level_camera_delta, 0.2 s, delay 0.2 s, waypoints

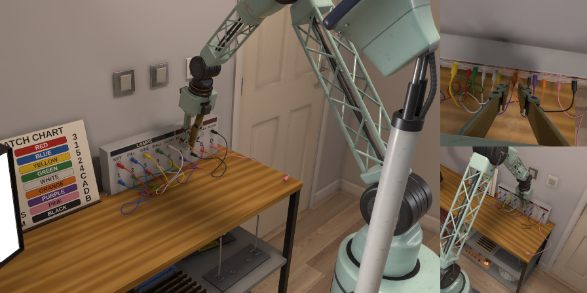R -101 712 1539, -18 97 18, 71 0 71, 26. Camera 849, 2 43 90, 100 -4 0

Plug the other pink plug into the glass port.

R531464470500500500500
